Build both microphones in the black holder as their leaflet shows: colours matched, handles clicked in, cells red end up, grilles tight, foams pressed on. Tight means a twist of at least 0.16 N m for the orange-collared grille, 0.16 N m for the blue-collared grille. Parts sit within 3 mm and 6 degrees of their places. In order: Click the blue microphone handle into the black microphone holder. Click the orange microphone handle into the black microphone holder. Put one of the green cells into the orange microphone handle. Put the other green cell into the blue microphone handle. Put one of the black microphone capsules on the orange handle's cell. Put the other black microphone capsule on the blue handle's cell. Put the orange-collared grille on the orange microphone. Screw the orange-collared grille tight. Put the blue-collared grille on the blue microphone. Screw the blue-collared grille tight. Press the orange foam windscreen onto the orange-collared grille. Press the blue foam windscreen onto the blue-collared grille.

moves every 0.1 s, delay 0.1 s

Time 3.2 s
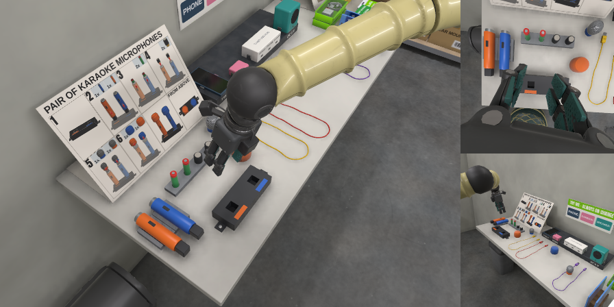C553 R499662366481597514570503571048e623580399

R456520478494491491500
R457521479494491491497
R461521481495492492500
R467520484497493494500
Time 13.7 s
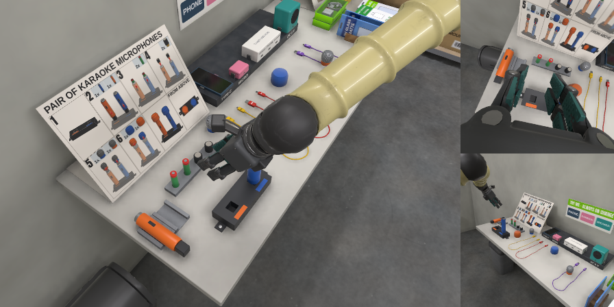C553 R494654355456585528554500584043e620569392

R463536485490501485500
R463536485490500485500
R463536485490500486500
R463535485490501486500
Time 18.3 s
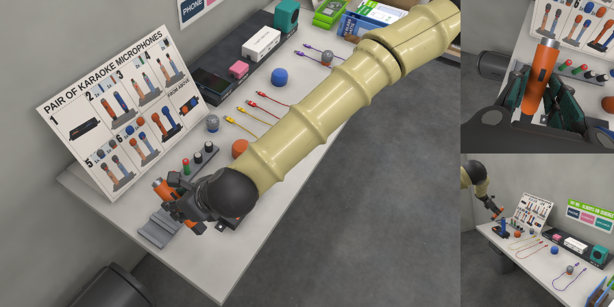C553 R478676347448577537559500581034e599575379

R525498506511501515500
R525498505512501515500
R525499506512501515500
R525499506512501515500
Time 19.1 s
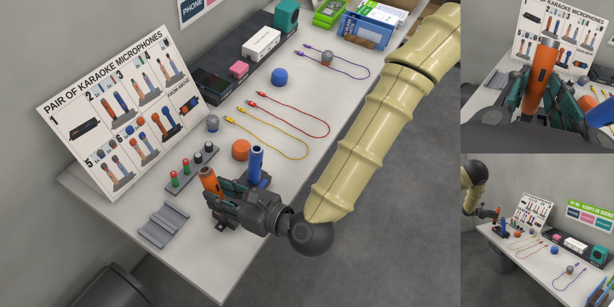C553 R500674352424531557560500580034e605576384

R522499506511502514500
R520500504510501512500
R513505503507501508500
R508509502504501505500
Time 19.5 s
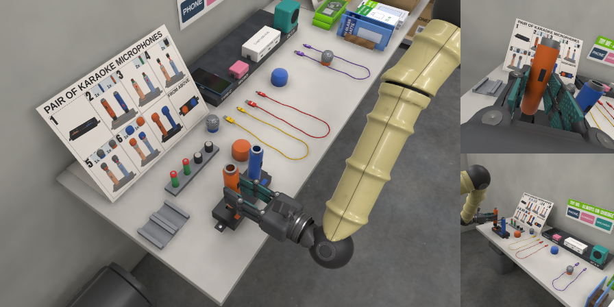C553 R510674354420506560560500580034e603581385

R503507501502501502500
hold
hold
hold
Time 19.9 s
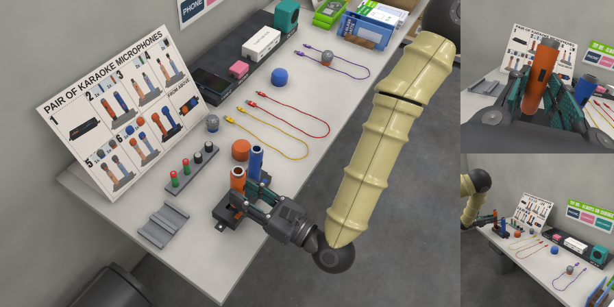C553 R512677355421500561561500579034e601585385

R496502505501500501500
R492504508
R493507507501500501500e496505499
R496508504e495505498
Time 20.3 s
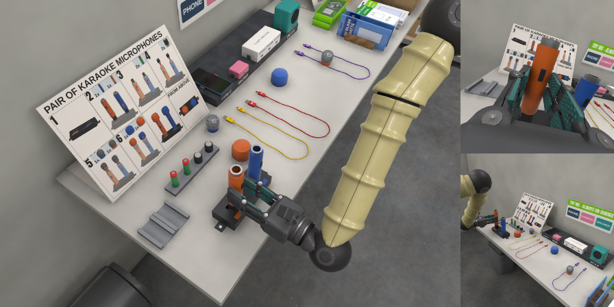C553 R510677356421499561561500579034e600586385

R498508501
R499507500
R500504500
hold
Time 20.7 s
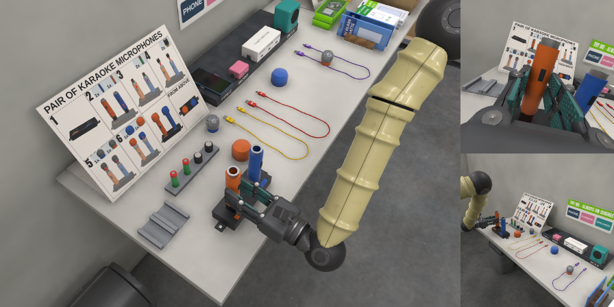C553 R509681357421499561561500579034e599589385

hold
hold
hold
R500507500
R500513500
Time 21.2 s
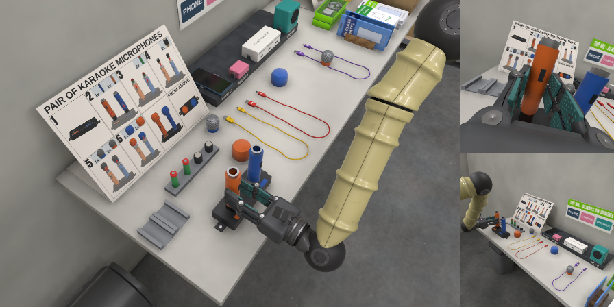C553 R509681357421499561561500579034e599589385

R500514500
R500511500
R500506500
hold
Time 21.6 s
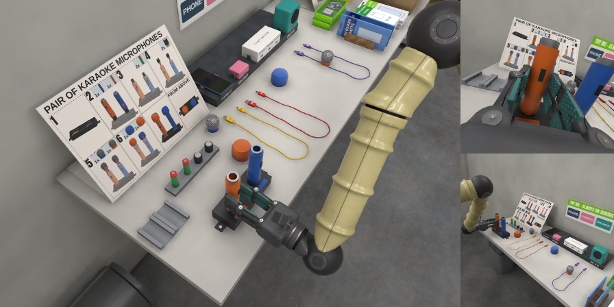C553 R509686357421498561561500579034e597594385

hold
R500502501499500499521
R500501501
R500500501
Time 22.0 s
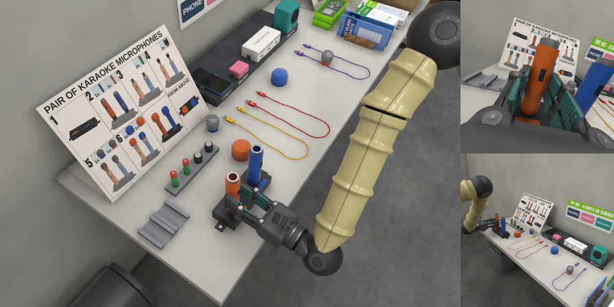C553 R509686357421499561561500579049e597594385

hold
hold
hold
hold
R500500500
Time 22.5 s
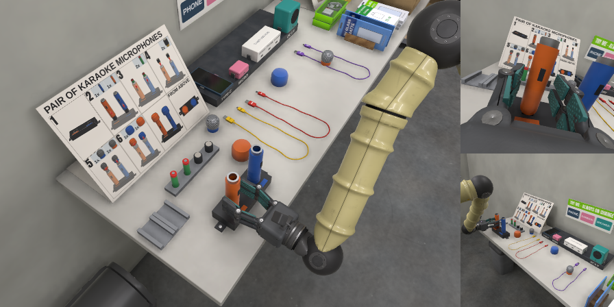C553 R509686357421499561561500579056e597593385

hold
hold
R500489500498500498500e506485500
R500477500496500495500e514471502
R500464499493500491500e525459505
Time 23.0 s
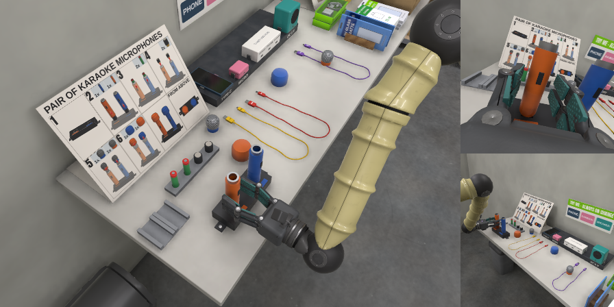C553 R509683358421502561561500579056e598591385

R500457500491500489497e533452506
R497452502490499487500e539448505
R491451504490499486485e539450502
R480459509490499487500e531460498
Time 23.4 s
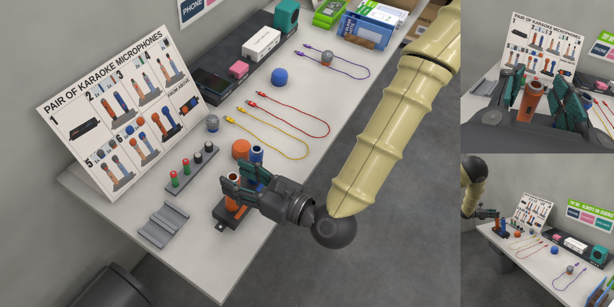C553 R507662358423526559561500579041e615566387

R469472515490499487493
R461493520490499488500
R458511521491499488500
R459525521492499489500
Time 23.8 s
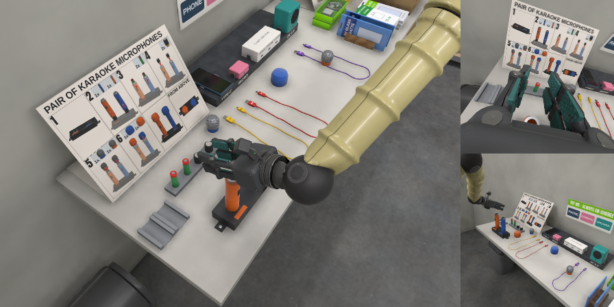C553 R494656365429545554560500580035e619560386

R460530521492500490500
R462532521492500490500
R463532519492499490500
R467529517493499491500
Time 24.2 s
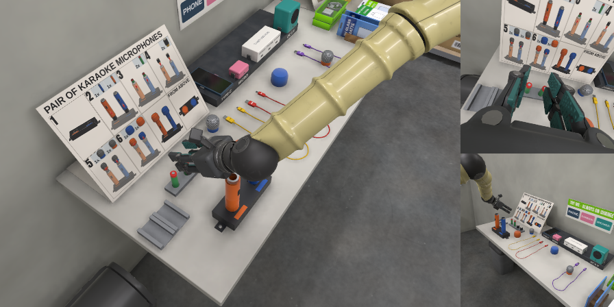C553 R477668374438562547560500580035e609568384

R473526514495500493500
R484523509497500496500
R494519505499500498500
R499512502
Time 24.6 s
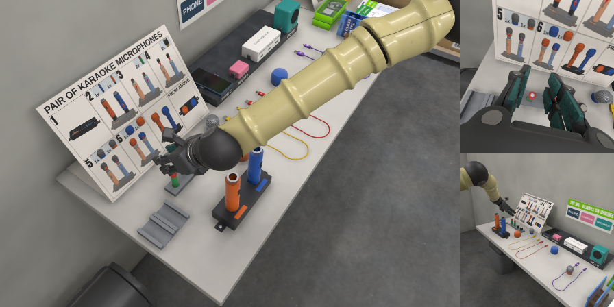C553 R466679379443571542560500580035e601578381

hold
hold
hold
R501510500
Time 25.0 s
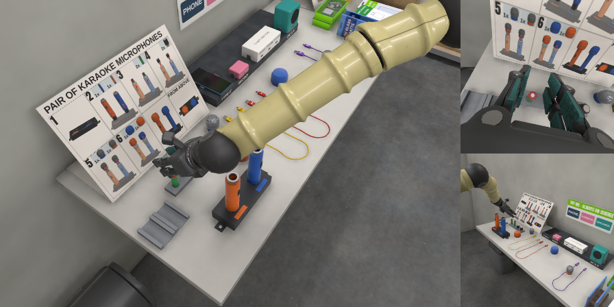C553 R466681379444571542560500580035e599580381

R501520500500499500500
R501523500
R501518501
R501509500
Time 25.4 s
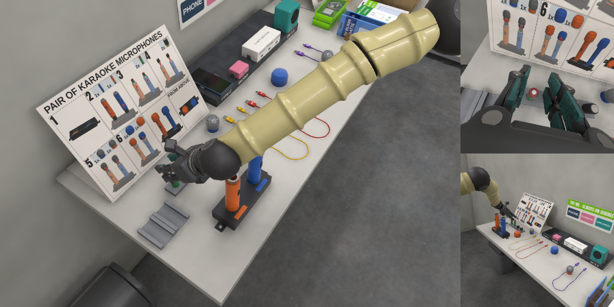C553 R467689379443571542559500581035e598584382

R500502499
hold
R500500500500500500465
hold
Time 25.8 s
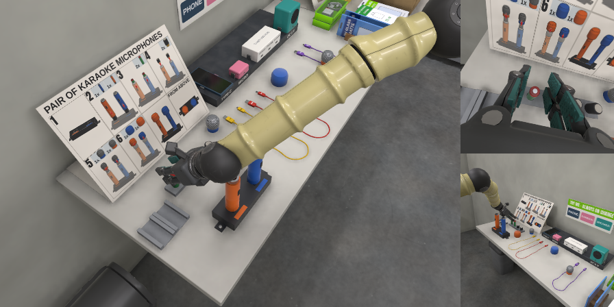C553 R467690379443571542559500581033e598585382

hold
hold
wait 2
R500489499e501491497
R502478498e505483497
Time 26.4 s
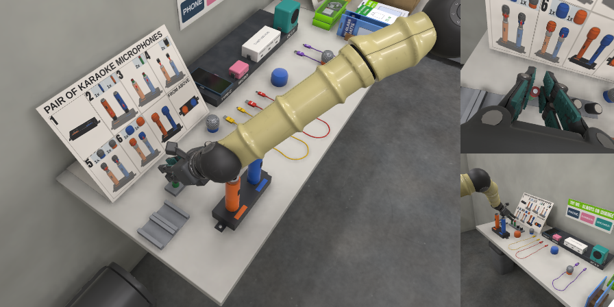C553 R467690379443571542559500581017e598584382

R509470495e511476499
R516467491
R523464487
R528464483500499499500
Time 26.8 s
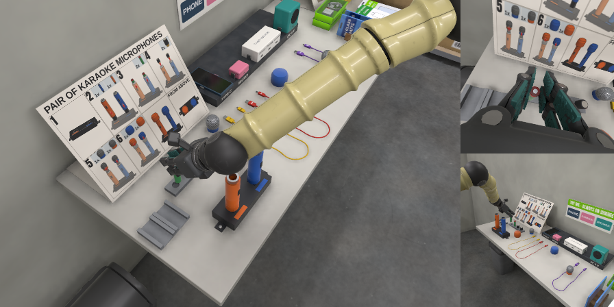C553 R472677376443571541559500581017e605572382

R531464482
R531464482
R530465483499499499500
R529467483
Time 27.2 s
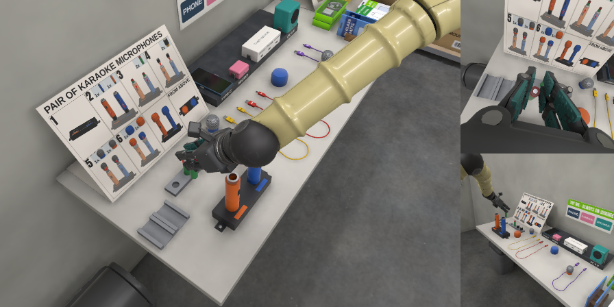C553 R485661369442571541558500582017e617558383

R526470485
R522474488500500500500
R515482491
R510489494
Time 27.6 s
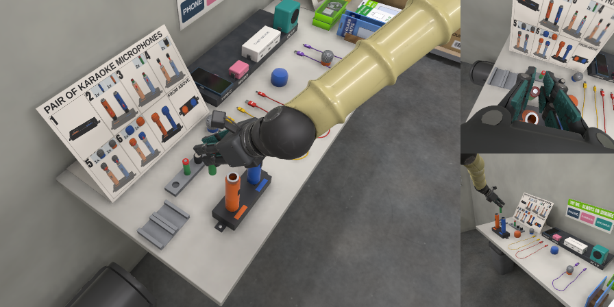C553 R495650363442571540557500582017e624551383

R505494497
R502496498
hold
hold
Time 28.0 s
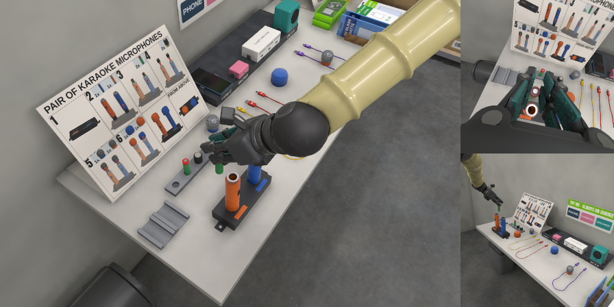C553 R498646362442571540557500582017e627548382

hold
R507501499498499497500
R513502499497499494500
R514504499496500494500
